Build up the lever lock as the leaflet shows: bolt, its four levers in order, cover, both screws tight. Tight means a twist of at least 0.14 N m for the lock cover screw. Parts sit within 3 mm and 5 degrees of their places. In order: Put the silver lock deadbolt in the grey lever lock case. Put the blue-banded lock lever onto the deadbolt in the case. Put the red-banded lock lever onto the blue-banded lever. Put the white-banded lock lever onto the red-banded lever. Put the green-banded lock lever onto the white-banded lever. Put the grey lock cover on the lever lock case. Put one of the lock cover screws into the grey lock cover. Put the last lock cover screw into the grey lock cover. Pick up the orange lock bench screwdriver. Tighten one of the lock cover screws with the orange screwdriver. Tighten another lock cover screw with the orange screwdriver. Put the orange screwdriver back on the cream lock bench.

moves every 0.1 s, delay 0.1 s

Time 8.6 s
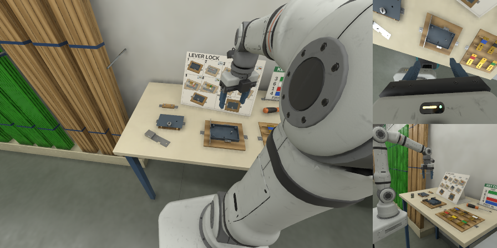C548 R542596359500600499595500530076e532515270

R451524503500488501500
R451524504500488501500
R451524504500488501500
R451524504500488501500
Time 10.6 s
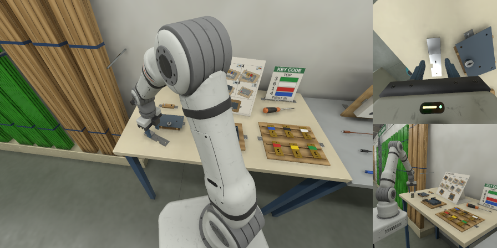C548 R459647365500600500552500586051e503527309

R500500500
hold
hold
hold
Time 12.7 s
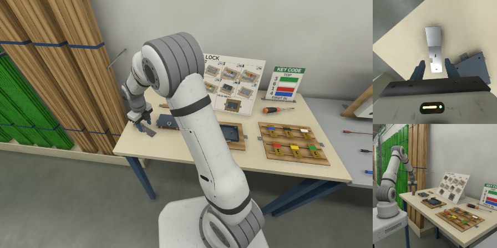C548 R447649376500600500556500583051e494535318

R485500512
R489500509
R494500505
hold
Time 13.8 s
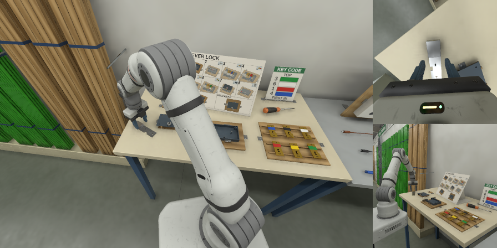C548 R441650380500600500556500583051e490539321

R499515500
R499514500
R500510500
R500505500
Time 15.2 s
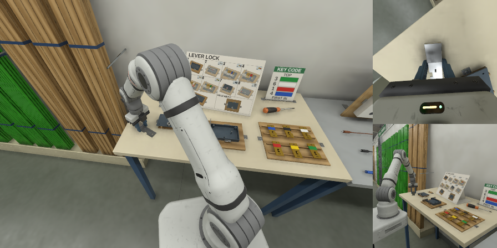C548 R441657380500600500556500583036e488542324

R500480500
R501467500
R510462499500499500500
R526467497500497500500
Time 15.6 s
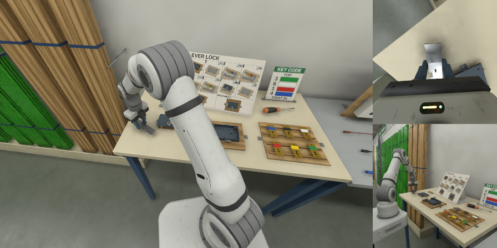C548 R441650380500600500556500583036e490539321

R541480495500495500500
R549491495500493500500
R552497494500493500500
R553499494500493500500
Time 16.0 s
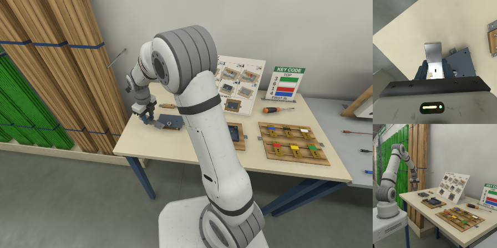C548 R455640379500600500550500587036e501531315

R553499494500493499500
R553499494500493499500
R553499494500493500500
R553499494500493500500
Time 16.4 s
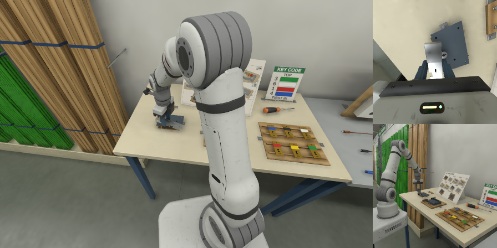C548 R477641377500600500541500591036e512525311

R553499494500493499500
R553499494500493499500
R553498494500492499500
R553499495500492499500
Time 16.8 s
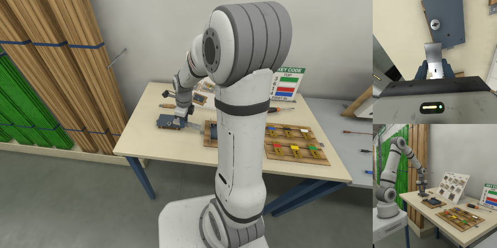C548 R497641375500600500532500595036e521522306

R553499495500493499500
R553499494500493500500
R551499494500493500500
R549501495500494499500
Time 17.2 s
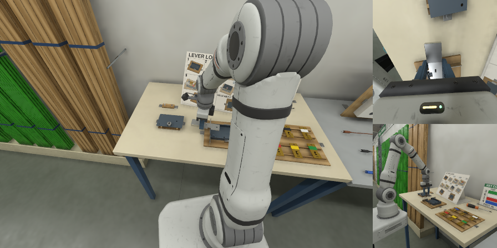C548 R522640372499600500520500598036e529520303

R539506496500495499500
R523512498
R510513499
R503509501500499500500
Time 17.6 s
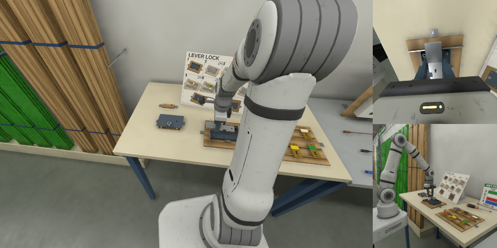C548 R537643371500600500514500599036e534520303

R501503500500499500500
R500500500
hold
hold
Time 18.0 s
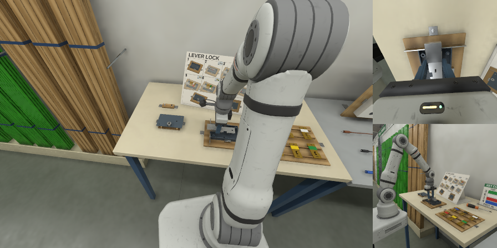C548 R538646371500600500513500599036e534521305

hold
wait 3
R500501500
R501504501
R501505501
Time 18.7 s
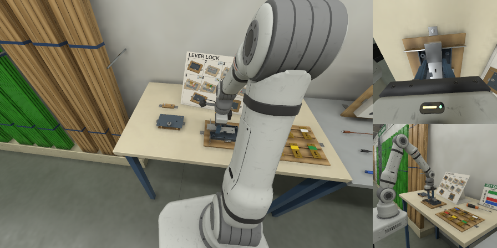C548 R538646371500600500513500599036e535521306

R500504501
R500503500
R500503499
hold
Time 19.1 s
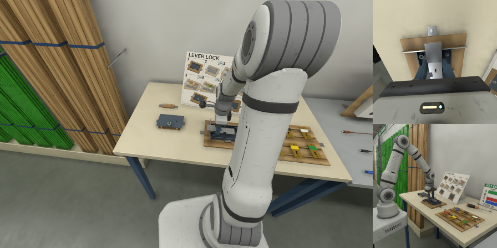C548 R539649371500600500513500599036e535522308

hold
R500499500
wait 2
R500503500
R500506500
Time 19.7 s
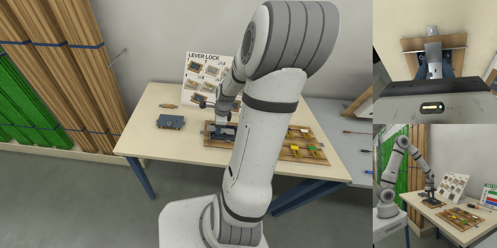C548 R539649371500600500513500599036e535522308

R500509500
R500509500500500500510
R500505500500500500506
hold
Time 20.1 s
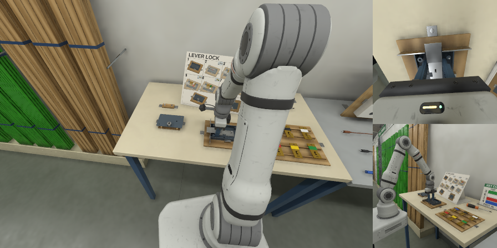C548 R539653371500600500513500599040e535523311

R500500499
hold
R500494500
R500486500
R500473500
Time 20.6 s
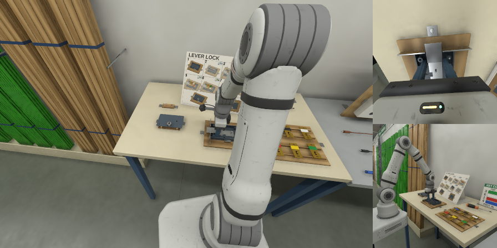C548 R539653371500600500513500599042e535523310

R503465500500502500500
R518469501500511500500
R535481503500521500500
R547492504500528500500
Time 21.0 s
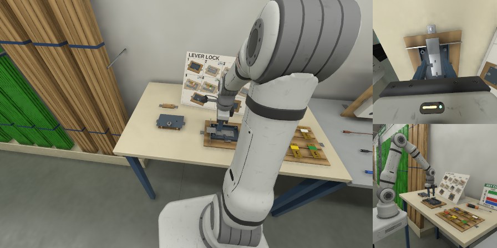C548 R541640372500600501519499598042e535520302

R552497504500532500500
R553500504500533500500
R554501504499533500500
R554501504499533500500
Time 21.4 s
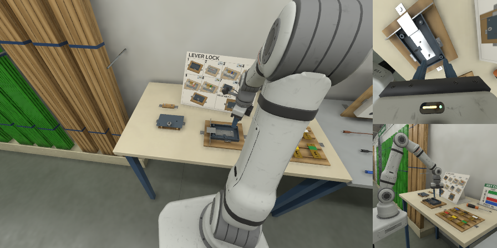C548 R562638373499600501559500581042e542521304

R554500504500533499500
R554500504500533499500
R554500505500533499500
R554501505500533499500
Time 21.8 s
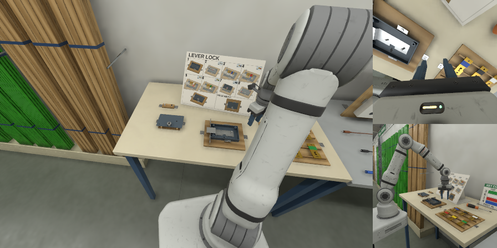C548 R584638375499600500589501545042e551524308

R552501504500532499500
R545505503500528500500
R536510503500522500500
R522515502501514499500
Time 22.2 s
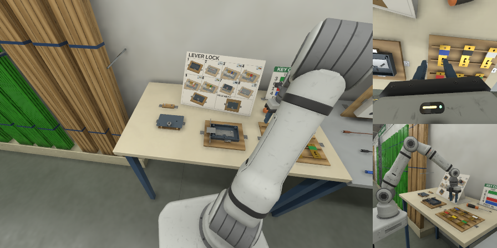C548 R605639377499600500600501501042e562529313

R510517501501506499500
R502514500
R501508500500500500500
R500503500
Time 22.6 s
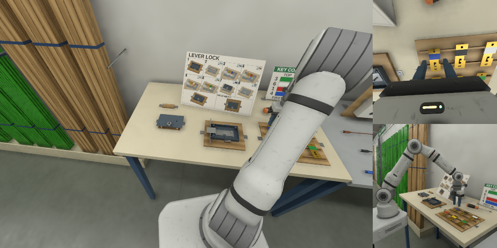C548 R612645378500600500599500488042e567533317

hold
hold
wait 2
R499504500
R499508501
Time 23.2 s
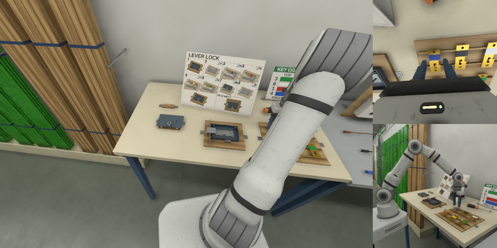C548 R612646378500600500599500488042e567533317

R499512501
R500513502500501500500
R500512501
R500510500500500500460
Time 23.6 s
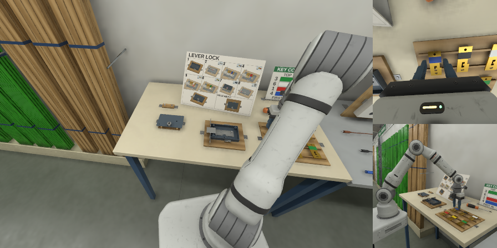C548 R611650378500600500599500488042e568535319

R500505500500500499460
R500501500500500499460
R500500500500500500466
R500499499
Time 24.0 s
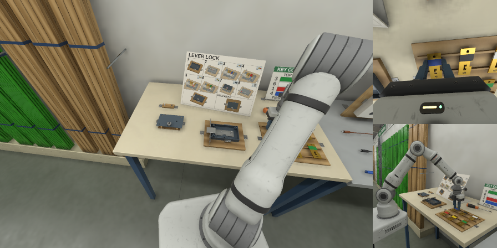C548 R611653378500600500599500487034e569536320

R500494499
R500487500
R498475500500502500500
R494468499500505500500
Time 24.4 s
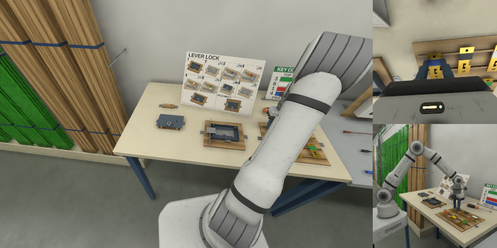C548 R611651378500600500599500487033e568535319

R480473497500515500500
R466486495500525500500
R455495494500533500500
R450499493500537500500
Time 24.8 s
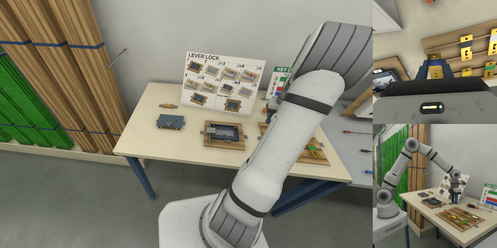C548 R606641378500600500596500472033e561529314

R448500492500540501500
R448500493501540501500
R448499493501540501500
R448499493501539501500
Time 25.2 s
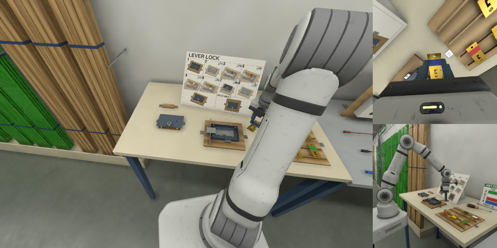C548 R582641374500600500563500422033e551524308

R450499493500538501500
R453500493500536501500
R460502494500531501500
R468504495500525501500
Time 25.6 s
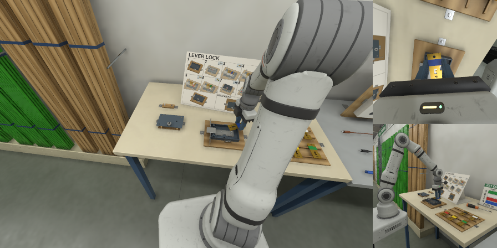C548 R562640371500600500513500401033e542521303

R480509497500516501500
R490513499500508500500
R497512500
R500507501
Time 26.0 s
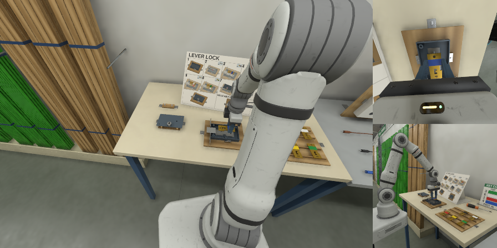C548 R552644369500600499488499401033e539521304

hold
hold
hold
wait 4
R500502500
